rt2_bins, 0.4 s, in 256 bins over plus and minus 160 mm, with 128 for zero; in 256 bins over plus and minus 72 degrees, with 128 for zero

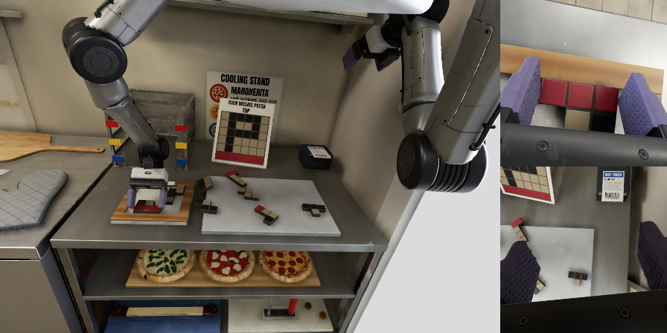R 364 36 471, 39 63 -67, 87 -49 5, 94. L -143 335 46, -46 -56 -69, -77 64 -1, 75. Base. Camera -369 -271 516, 64 60 -47, 72 -69 9

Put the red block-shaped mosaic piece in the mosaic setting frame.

0 128 128 128 128 128 128 0 128 128 125 128 128 128 25 128 128 128
